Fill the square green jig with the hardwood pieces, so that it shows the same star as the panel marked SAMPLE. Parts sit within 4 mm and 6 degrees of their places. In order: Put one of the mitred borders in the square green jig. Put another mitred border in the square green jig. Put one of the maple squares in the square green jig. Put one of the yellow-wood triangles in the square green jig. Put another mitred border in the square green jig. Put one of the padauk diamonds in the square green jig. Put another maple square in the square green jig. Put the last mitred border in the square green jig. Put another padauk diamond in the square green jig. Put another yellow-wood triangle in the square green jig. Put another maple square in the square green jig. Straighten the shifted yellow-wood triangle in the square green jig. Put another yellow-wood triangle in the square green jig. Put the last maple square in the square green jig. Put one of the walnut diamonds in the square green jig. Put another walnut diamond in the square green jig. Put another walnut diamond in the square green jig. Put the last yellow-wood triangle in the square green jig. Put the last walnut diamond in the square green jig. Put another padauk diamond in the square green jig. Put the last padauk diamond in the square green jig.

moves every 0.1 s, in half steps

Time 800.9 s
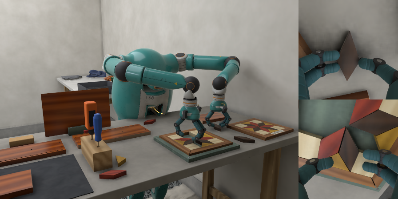C512 R541600502499600502576503435047t500467630i512531631m488531631e472528523 L588607563500600500401500487030t500525629i512478630m488478630e623529626

R462490479502542501500 Lt500486494i500511496m500511496
R453492473502550501500 L500498500
R448492470502558501500 L500488500
R444490468502562501500 L499474497i500512495m500512495
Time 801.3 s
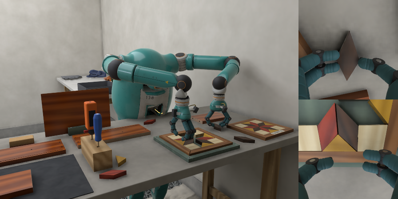C512 R531597496499600504547504412047t500467630i512531630m488531631e463527521 L588606563500600500401500487029t500525630i512478631m488478631e623529626

R442490469502564501500e450486490 L491462488500506500500
R440490468502566501500e450484493 L479460473502516501500e487478471
R441492466503566499500e452490494 L463468449504528500500
R441494466503564499500e451492496 L450476429507540500500
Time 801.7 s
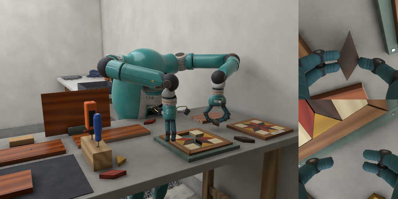C512 R518595489501600506499506400047t500467630i512531630m488531631e452524519 L584598557500600501400500498029t500525630i512479631m488479631e620525620

R438498467502564501500e452494498 L439484420509546501500
R440496468503564499500e451494500 L437488416507546500500
R441494466501566498500e452492501 L438494415507546497500
R440502468503566499500e453496504 L439506420507546497500
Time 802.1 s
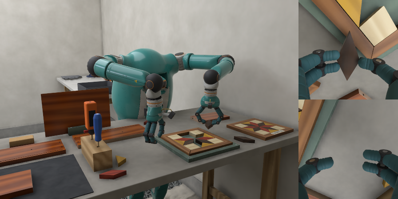C512 R505595482504600507451508413047t500467630i512531630m488531631e441523519 L571596539503600508406500533029t500525630i512479631m488479631e604527599

R440496468501564498500 L444504428504540498500
R440498468501562498500 L453506438504534498500
R445500471501560498500 L464508452502528497500
R451500472501556498500 L473506464501522498500
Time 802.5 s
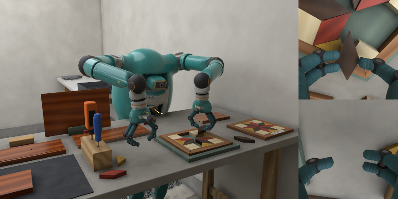C512 R493594476508600506419510441047t500467630i512531630m488531631e432522520 L561597526506599511417499555029t500525630i512479631m488479631e586529586

R460498478501546498500 L487502480
R467500482500536500500
R480500490500522500500 L500500500498500499500
hold
